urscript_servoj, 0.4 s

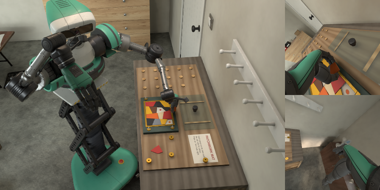R joints 124 44 -71 66 -99 104 -160, 507 -305 640, 0 0 -100, 100 0 0, 96, tips 15 -12 123, 21 106 124, 4 106 125, -13 107 122, -28 104 102. L joints 57 46 -73 89 50 -115 151, 435 321 82, -1 0 -100, 38 -92 -1, 37, tips 15 -20 124, 24 -73 125, 6 -71 125, -10 -40 64, -21 -39 58. Torso joints 389. Base. Camera 1184 -723 1319, -52 54 -66, 74 67 -4
servoj([2.1714, 0.7654, -1.2398, 1.1469, -1.7355, 1.8170, -2.7890]) # right
rq_move(0) # right
set_thumb([0.015, -0.012, 0.123]) # right
set_index([0.021, 0.106, 0.124]) # right
set_middle([0.004, 0.106, 0.125]) # right
set_ring([-0.013, 0.107, 0.122]) # right
set_little([-0.028, 0.104, 0.102]) # right
servoj([0.9867, 0.8025, -1.2684, 1.5617, 0.8722, -2.0139, 2.6397]) # left
rq_move(158) # left
set_thumb([0.015, -0.020, 0.124]) # left
set_index([0.024, -0.073, 0.125]) # left
set_middle([0.006, -0.071, 0.125]) # left
set_ring([-0.010, -0.040, 0.064]) # left
set_little([-0.021, -0.039, 0.058]) # left
set_torso([0.389])
set_base([0.000, 0.000, 0.0000])

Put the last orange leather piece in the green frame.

servoj([2.1732, 0.7648, -1.2390, 1.1508, -1.7349, 1.8196, -2.7850]) # right
servoj([1.1450, 0.5685, -1.4613, 1.2875, 1.1096, -1.9797, 2.9095]) # left
rq_move(167) # left
set_thumb([0.015, -0.023, 0.123]) # left
set_middle([0.006, -0.069, 0.125]) # left
set_base([0.000, 0.000, 0.0001])
